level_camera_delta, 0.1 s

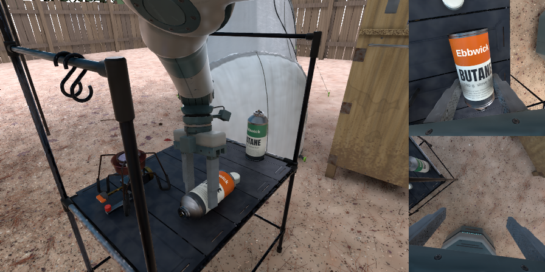R 501 -18 626, 0 100 0, 100 0 6, 128. L -15 389 453, 2 96 -26, 73 -19 -65, 64. Camera 429, -1 44 90, 100 2 0

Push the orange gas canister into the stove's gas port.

R500500500500500500500 L495482525508502509490
